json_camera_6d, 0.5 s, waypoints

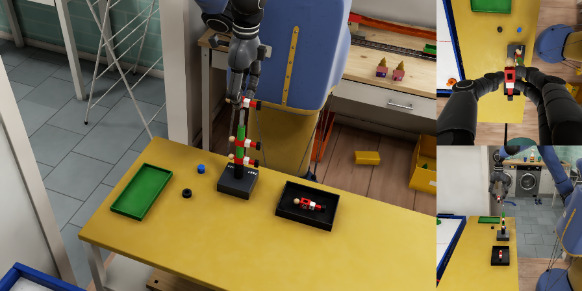R 55 -118 1169, -3 75 66, 40 -60 69, 15, tips 0 -18 176, 15 18 178, -15 19 177. Camera 1042, 2 -74 -67
{"arm": {"position": [0.055, -0.118, 1.169], "rotation": [-0.917, -0.285, 0.280, 0.398, -0.601, 0.693], "gripper": 0.015, "thumb": [0.000, -0.018, 0.176], "index": [0.015, 0.018, 0.178], "middle": [-0.015, 0.019, 0.177]}}

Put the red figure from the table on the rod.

{"arm": {"position": [0.088, -0.133, 1.215], "rotation": [-0.917, -0.286, 0.278, 0.398, -0.607, 0.688], "gripper": 0.000, "thumb": [0.000, -0.010, 0.173], "index": [0.015, 0.011, 0.176], "middle": [-0.015, 0.013, 0.176]}}
